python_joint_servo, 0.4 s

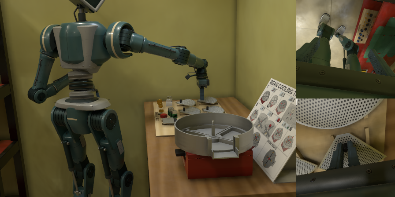R joints 62 47 -73 49 -102 75 -116, 541 -456 47, 0 -1 -100, 89 46 -1, 11. L joints -22 14 -12 135 22 -105 50, 227 156 37, 0 -24 -97, 44 -87 21, 110. Torso joints 485. Base. Camera -1364 -1094 549, 86 45 -24, 46 -89 -5
right.servo_j([1.081, 0.813, -1.275, 0.854, -1.785, 1.305, -2.025])
right.gripper.move(0.011)
left.servo_j([-0.386, 0.246, -0.214, 2.361, 0.385, -1.832, 0.871])
left.gripper.move(0.110)
torso.move(0.485)
base.move(0.000, 0.000, 0.000)

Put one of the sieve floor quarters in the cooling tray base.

right.servo_j([1.182, 0.902, -1.259, 1.011, -1.781, 1.448, -1.961])
right.gripper.move(0.000)
